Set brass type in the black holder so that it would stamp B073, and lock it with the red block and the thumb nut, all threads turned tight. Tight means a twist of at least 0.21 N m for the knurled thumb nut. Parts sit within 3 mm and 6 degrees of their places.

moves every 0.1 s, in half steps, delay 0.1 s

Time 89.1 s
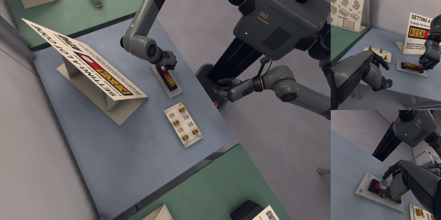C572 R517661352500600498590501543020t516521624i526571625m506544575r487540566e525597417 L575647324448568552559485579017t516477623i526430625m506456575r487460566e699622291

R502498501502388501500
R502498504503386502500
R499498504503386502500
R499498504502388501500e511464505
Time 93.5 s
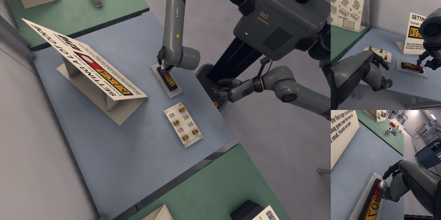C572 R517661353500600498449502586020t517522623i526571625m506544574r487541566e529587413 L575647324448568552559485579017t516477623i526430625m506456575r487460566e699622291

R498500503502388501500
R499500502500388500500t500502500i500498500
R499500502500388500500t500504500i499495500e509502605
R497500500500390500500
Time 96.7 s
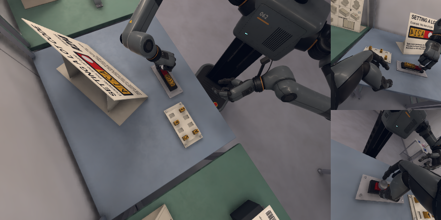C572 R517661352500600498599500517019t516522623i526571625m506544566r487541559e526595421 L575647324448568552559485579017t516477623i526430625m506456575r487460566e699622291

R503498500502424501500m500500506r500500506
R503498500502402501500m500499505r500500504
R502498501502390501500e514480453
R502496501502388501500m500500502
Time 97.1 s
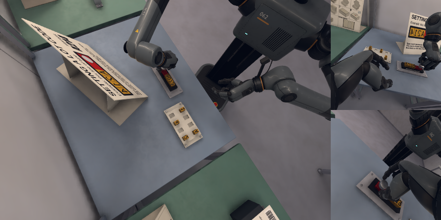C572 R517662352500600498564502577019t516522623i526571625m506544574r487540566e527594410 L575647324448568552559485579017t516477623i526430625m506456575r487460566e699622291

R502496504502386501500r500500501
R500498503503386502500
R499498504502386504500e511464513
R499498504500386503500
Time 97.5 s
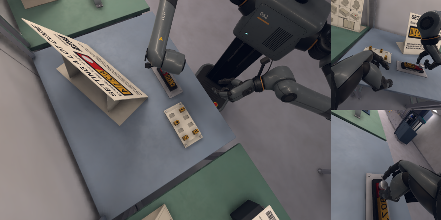C572 R517662352500600498496502600020t516522623i526571625m506544575r487540567e529589408 L575647324448568552559485579017t516477623i526430625m506456575r487460566e699622291

R499498504502388501500
R498500503502388501500
R496500502502388501500
R496500502502388501500e504488587
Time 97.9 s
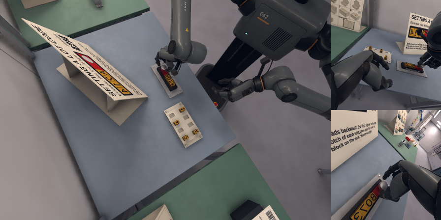C572 R517662353500600498417502555020t516522623i526571625m506544575r487540567e530583422 L575647324448568552559485579017t516477623i526430625m506456575r487460566e699622291

R498500503502390501500t500504500i499495500
R499500502502388501500t500499500
R499500502500398500500t500499500
R499500502500414500500t501500500i500499500
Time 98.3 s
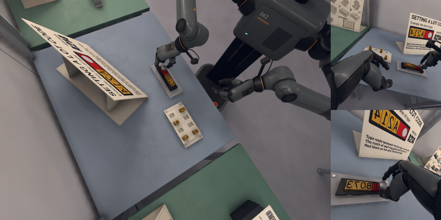C572 R516661353500600499402500478017t516522623i525567625m506544575r487540567e532585444 L576647324448568552559485579017t516477623i526430625m506456575r487460566e699622291

R499500502500462500500t501506499i500496499m500500499r500500499
R500500500498524499500t501512498i499491497m500500497r500500497
R502500497498572499500t501516496i499486495e488474427
R502500497498600499500t501514497i499487496m500500497r500500497
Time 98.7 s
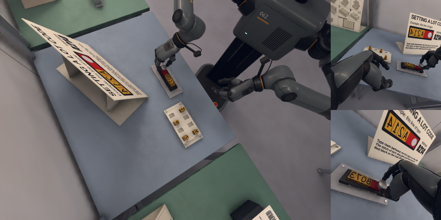C572 R516661354500600498401500484012t515526623i525564624m506544572r487540564e531585442 L575647324448568552559485579017t516477623i526430625m506456575r487460566e699622291

R502498497497612500500t503513497m500500497r500500497
R502498497499614502500t505513497m500500497r500500497e495488390
R502498497500614500500m500500497r500500497
R502498494500616500500t507514497m500500497r500500497
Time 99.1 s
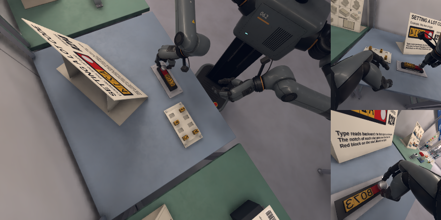C572 R517662354500600498415501552011t513526623i525563624m506544569r487540561e530582426 L575647324448568552559485579017t516477623i526430625m506456575r487460566e699622291

R500498493498616499500
R499498494497616500500i499488496m500500497r500501497e500524446
R497500493497616500500
R496500492498614499500
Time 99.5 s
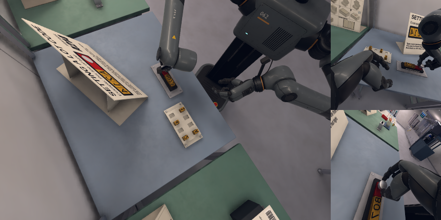C572 R518662353500600498492502600011t514527623i525564624m506544566r487541558e530588409 L576647324448568552559485579017t516477623i526430625m506456575r487460566e699622291

R495500494498614499500t507513497m500501498r500501499
R494500495498616499500e490526507
R494500495498616499500e490520525
R492502497498614499500t506511498r500501499e487520542
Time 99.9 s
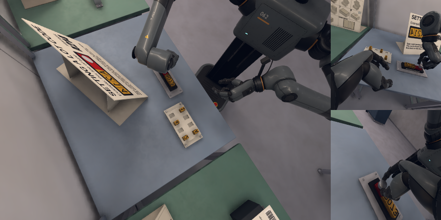C572 R518662352500600499561501580011t515528623i525565624m506545564r487542557e528593409 L576647324448568552559485579017t516477623i526430625m506456575r487460566e699622291

R493502500498606499500t502505499i499493498r500501500e489512556
R493502503498590499500t499500500i500499500r500499500
R496502502498542499500t499499500i500501500r500499501
R496502502498480499500t500499500i500502500
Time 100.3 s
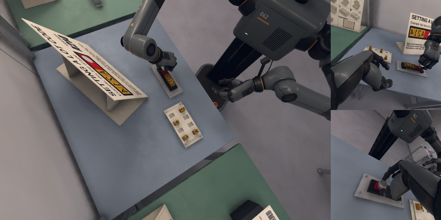C572 R517661352500600498597501524013t514526623i525566625m506545564r487542557e526595419 L575647324448568552559485579017t516477623i526430625m506456575r487460566e699622291

R500500500500432500500t501498500i500502500
R501498498502404501500t500497500i500503500
R502498501502390501500t500497500e514480453
R500496503502388501500
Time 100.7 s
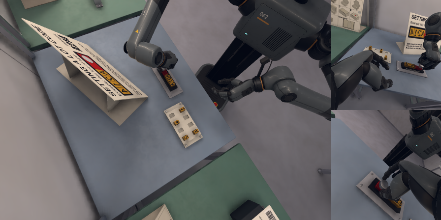C572 R517662352500600498564502577017t515524623i526569625m506545564r487542557e527594410 L575647324448568552559485579017t516477623i526430625m506456575r487460566e699622290

R502496504502388501500t501499500m500499503r500500502
R500498503502388501500t501499500i500501500m500499506r500499505
R499498504502386504500t502499500m500498507r500499505
R498498503502388504500i500501500m500500507r500499506e509462529
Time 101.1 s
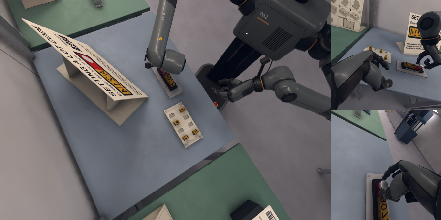C572 R517662353500600498486502599018t516522623i526570625m506544569r487541561e529588410 L575647324448568552559485579017t516477623i526430625m506456575r487460566e699622291

R498498503502388501500m500500505r500499505
R499498504502388501500
R499500504502388501500m500500502r500500502
R499500502502388501500
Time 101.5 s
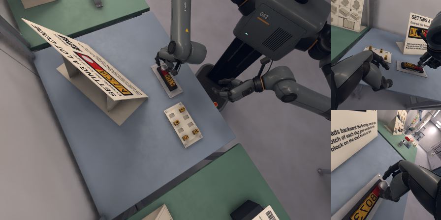C572 R517662353500600498423501564019t517522623i526571625m506544574r487540566e530583418 L576647324448568552559485579017t516477623i526430625m506456575r487460566e699622291

R497500500502388501500t500504500i499496500
R497500500502388501500
R499500502500398500500
R499500502500414500500t500498500i500496500
